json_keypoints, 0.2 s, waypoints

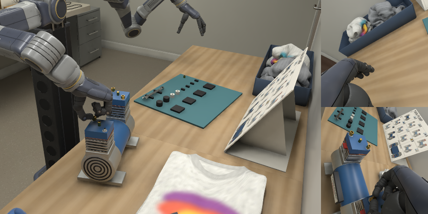R 429 -469 978, 0 0 -100, 50 86 0, 0, tips 17 35 106, 19 56 109, 6 45 69, -10 42 62, -21 40 56. L 374 447 975, 0 0 -100, -97 -26 0, 96, tips 15 12 123, 21 -106 124, 4 -106 125, -13 -107 122, -28 -104 102. Base. Camera 857 -1070 1425, -33 81 -49, 91 40 5
{"right": {"points": [429.4, -468.7, 1098.1, 424.0, -477.3, 978.1, 434.1, -460.0, 978.1], "thumb": [16.9, 35.2, 106.2], "index": [19.0, 55.6, 108.5], "middle": [6.2, 44.5, 69.2], "ring": [-9.5, 41.9, 62.3], "little": [-20.9, 40.1, 56.1]}, "left": {"points": [373.7, 446.8, 1094.7, 317.9, 431.8, 974.6, 429.9, 461.8, 974.8], "thumb": [15.1, 12.0, 123.1], "index": [21.1, -105.7, 124.2], "middle": [4.0, -106.2, 125.3], "ring": [-12.5, -106.9, 121.5], "little": [-28.1, -104.4, 102.2]}, "base": [0.0, 0.0, 0.000]}

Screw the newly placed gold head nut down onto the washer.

{"right": {"points": [429.2, -468.7, 1097.1, 423.0, -478.6, 977.1, 434.6, -458.7, 977.1], "thumb": [18.9, 33.2, 106.2], "index": [18.0, 60.6, 108.5], "middle": [6.2, 44.5, 68.4], "ring": [-9.6, 41.9, 62.5], "little": [-21.3, 40.2, 55.3]}, "left": {"points": [373.6, 446.8, 1094.8, 317.8, 431.7, 974.7, 429.9, 461.7, 974.9]}, "base": [0.0, 0.2, 0.000]}
